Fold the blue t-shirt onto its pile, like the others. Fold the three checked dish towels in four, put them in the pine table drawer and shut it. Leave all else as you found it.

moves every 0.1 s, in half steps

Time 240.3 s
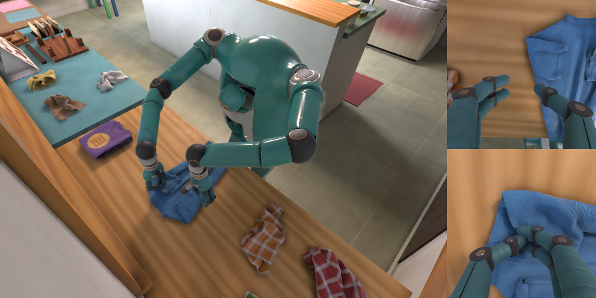C547 R426740415500600500566500575000t500501640i512502643m488502643e432667488 L478714386500600500432500573036t500527645i512474647m488474647e549636376

Rt500516490i500486493
Rt500516490m500485492
Rt500516490i500486493
hold
Rm500485492
Rt500516489
Rm500484492
Ri500486492
hold
Rt500517489i500485492
R500496500t500514491i500488494m500487493
R497490501t500504498i500496498m500495498
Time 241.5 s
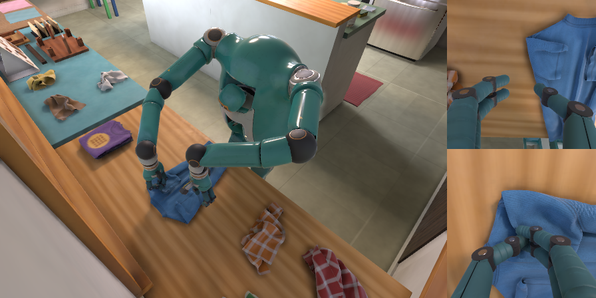C547 R426740415500600500566500575000t500502640i512500643m488501644e432667488 L478714386500600500432500573036t500527645i512474647m488474647e549636376

R497486501499500502500t500489504i500508502m500508502
R498488499t500484505i500512503m500511503
R498490499499500502500t500483505i500513503m500512502
R500490500t500486504
R499492502499500502500t500492501i500508501m500508501
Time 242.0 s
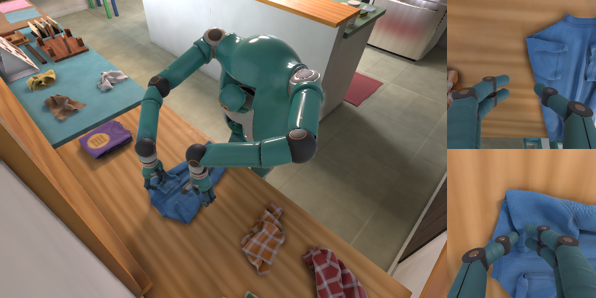C547 R426737415499600499566502575011t500486645i512513646m488513646e431666489 L478714386500600500432500573036t500527645i512474647m488474647e549636376

R499494502496502503500t500495500m500505500
Rt500494500i500506500m500506500
R499500502499500502500t500496500
Rt500495500i500505500m500505500
R500500500499500502500i500504500m500504500
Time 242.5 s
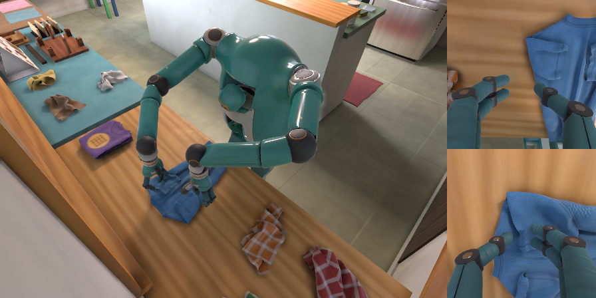C547 R425736416497600497567504575026t500478646i512521647m488521647e429665491 L478714386500600500432500573036t500527645i512474647m488474647e549636376

Rt500495500i500505500m500505500
R500500500497500501500t500496500i500504500m500504500
Rt500494500i500506500m500506500
R499500502499500502500t500496500i500504500m500504500
R499500502499500502500
